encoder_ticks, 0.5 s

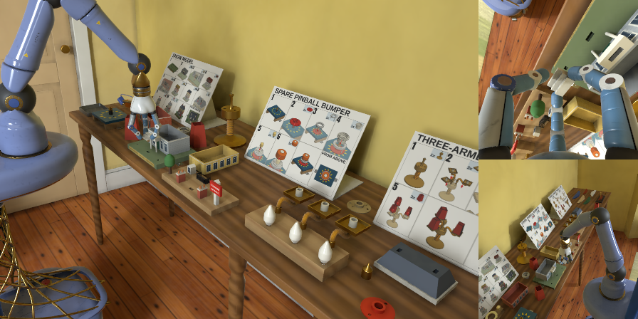R joints 19 17 1 121 0 39 -17, 457 -120 126, 2 -1 -100, 100 -2 2, 33, tips 0 -22 145, 22 11 146, -24 12 146. Torso joints 534. Base. Camera -176 -1344 701, 59 67 -44, 76 -65 4
2269,2247,2062,3424,2051,2490,1851,33,0,-22,145,22,11,146,-24,12,146,534,0,0,2048

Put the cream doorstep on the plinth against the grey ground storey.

2163,2310,2072,3455,2033,2392,1976,19,0,-22,145,17,10,144,-19,11,145,534,0,0,2048
